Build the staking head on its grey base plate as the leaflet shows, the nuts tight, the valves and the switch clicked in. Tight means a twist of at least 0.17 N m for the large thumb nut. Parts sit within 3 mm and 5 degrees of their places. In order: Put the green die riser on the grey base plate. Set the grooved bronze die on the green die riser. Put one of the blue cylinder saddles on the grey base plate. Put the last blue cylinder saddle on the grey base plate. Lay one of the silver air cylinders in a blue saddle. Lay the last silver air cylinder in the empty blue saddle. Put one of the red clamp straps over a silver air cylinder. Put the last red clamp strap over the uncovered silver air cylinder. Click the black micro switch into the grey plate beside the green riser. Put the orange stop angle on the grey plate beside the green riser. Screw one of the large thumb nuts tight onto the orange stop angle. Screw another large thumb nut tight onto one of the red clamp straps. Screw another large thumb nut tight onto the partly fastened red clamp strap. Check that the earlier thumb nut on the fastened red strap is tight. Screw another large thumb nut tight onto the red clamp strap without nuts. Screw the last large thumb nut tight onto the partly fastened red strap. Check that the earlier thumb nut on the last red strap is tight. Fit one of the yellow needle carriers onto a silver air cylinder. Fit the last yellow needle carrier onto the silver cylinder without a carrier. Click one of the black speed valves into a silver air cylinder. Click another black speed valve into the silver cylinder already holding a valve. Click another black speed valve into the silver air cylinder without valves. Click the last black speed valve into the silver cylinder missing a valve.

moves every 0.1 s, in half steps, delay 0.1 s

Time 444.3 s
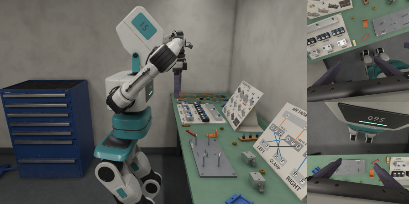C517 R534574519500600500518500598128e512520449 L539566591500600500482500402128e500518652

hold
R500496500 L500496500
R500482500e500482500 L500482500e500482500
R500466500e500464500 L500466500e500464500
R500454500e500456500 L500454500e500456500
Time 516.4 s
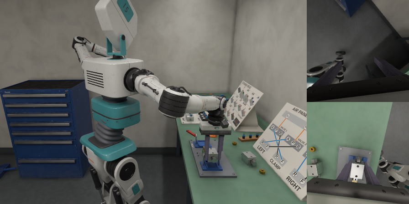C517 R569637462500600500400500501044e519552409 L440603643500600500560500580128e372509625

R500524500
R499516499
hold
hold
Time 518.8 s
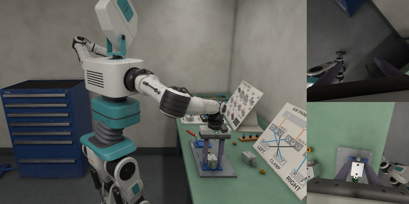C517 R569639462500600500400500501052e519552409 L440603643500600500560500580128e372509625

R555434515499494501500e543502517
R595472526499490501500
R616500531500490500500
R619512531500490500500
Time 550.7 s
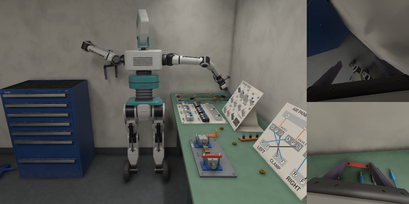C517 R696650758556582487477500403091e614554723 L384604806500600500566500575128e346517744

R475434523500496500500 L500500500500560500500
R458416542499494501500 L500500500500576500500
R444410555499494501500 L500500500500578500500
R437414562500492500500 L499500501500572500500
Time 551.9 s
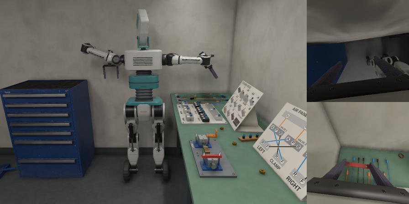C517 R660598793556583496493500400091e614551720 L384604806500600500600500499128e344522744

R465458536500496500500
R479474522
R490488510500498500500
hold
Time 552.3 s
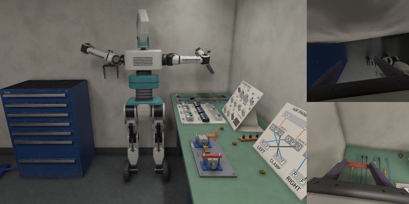C517 R653590800556583498496500400091e615549728 L384604806500600500600500499128e344522744

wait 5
R501500499
hold
hold
hold
B498500498
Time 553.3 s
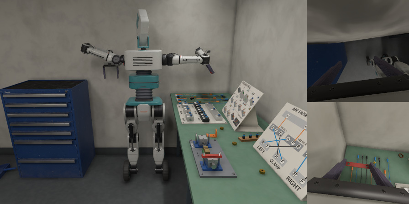C517 R653590800556583498497500400091e615549728 L384604806500600500600500499128e344522744

B494500491
L501500499 B488500480
R502500496 B482501470
L501498499 B475501460
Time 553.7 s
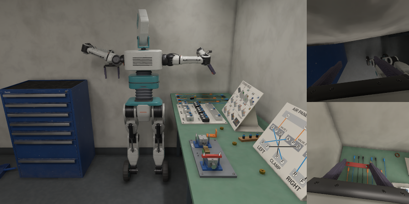C517 R656590789556583495492499400091e615549721 L388604807500600500600500495128e345522745

R500500497 B470501452
R500500497 L501498499 B465501444
R500500497 B461502437
L500500500 B458503431
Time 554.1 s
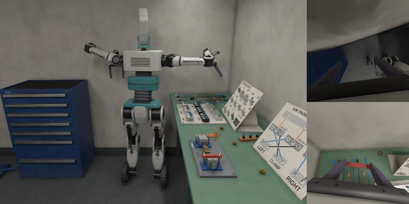C517 R664590746554583487477500403091e613549688 L402604805500600500598500480128e350522752

L500500500 B456503427
R499498499 B453503424
R501500499500502500500 B452504422
B452504421
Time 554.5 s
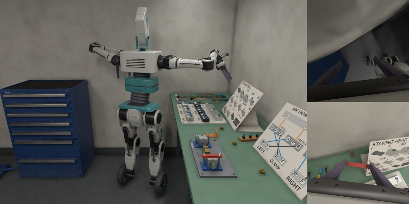C517 R663591682550583475455500410091e600549639 L421604800500600500591500458128e358521760

B453504422
R499498501 B454503425
B456503429
B459502434
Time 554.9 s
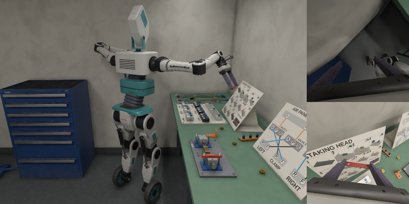C517 R646590619542583464435500424091e575549591 L439604790500600500578500438128e368521766

B463502439
R501500504 B468502446
B473502455
B478501464
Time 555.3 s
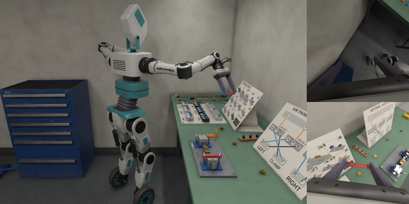C517 R624590575535583457423500437091e547549559 L451604780500600500566500425128e377521769

R500500503 L499502501 B483500474
B490500484
R501500504 L499500501 B496500493
B500500494
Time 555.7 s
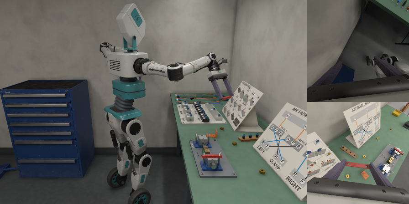C517 R613590558532583455418500442091e533549546 L454604775500600500560500420128e381522770

B501500487
B500500476
R499500496 L501500499 B499500466
B500500457
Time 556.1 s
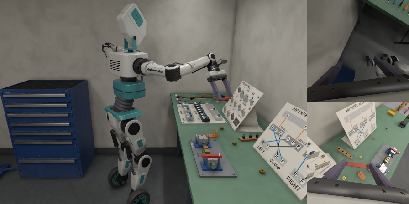C517 R608590550529583453415500447091e529549542 L461604775500600500556500417128e386522772

B500500448
L503500500 B500500441
R500500497 B500500435
B500500430
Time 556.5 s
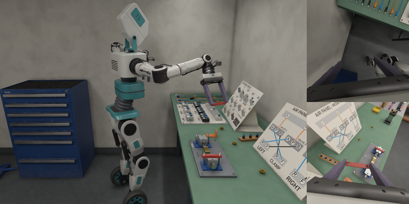C517 R589590524521583449408500462091e511549530 L482604770500600500542500409128e406522779

R499500499 B500500426
B500500423
B500500421
B500499421
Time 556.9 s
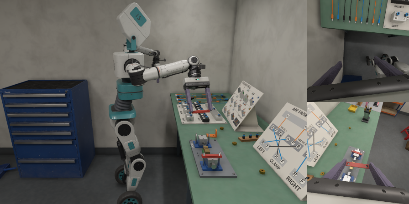C517 R556590493509583445401500484091e482549518 L509604758500600500520500402128e436522784

B500500423
B500500425
L500500500 B500500428
B500500433
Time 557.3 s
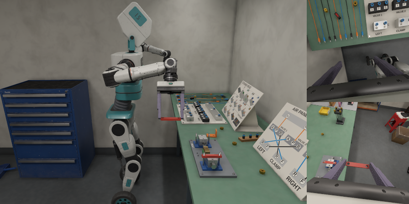C517 R516590471496583445400500507091e449549512 L532604739500600500496500400128e468521782

B500500440
B500500447
R501498501 B500500454
B500500462
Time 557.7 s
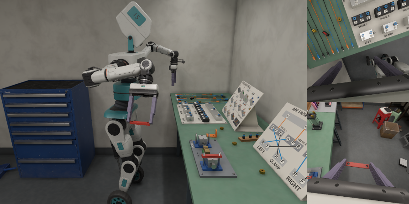C517 R483590460486583446403500525091e423549513 L547604721500600500478500402128e493521774

R503500500 L500500503 B500500472
B500500482
R504500502
hold
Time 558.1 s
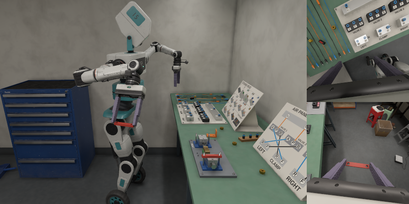C517 R468590458482583447405500533091e411549515 L552604713500600500471500404128e503522769

hold
L499500501
R499500501500498500500
hold
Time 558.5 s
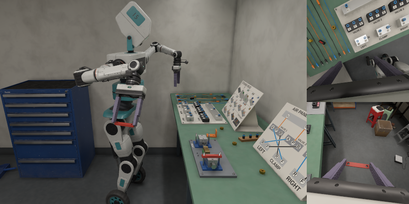C517 R469590458482583447405500532091e411549515 L551604714500600500471500404128e503522770

hold
hold
R517504509500498500500
R536510521
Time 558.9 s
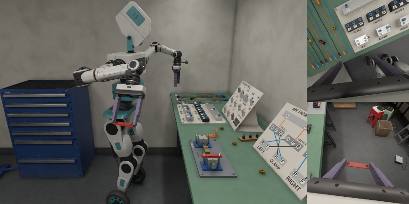C517 R469590458482583447405500532091e411549515 L551604714500600500471500404128e503522770

R564520536500494500500
R583526548500492500500
R596528555500492500500
R600530557500492500500
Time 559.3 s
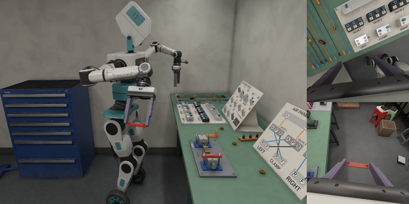C517 R485595467484583446404500527091e419548513 L551604714500600500471500404128e503522770

R600530557500490500500
R600530557501490499500
R600530557501490499500
R600530557500490500500e590498509
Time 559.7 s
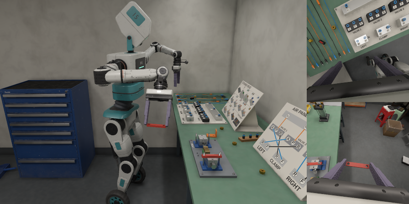C517 R507602480488583446402499521091e438547511 L551604714500600500471500404128e503522770

R600530557499490499500e593496514
R600528557499492499500
R600528557500492500500
R601530558501490499500
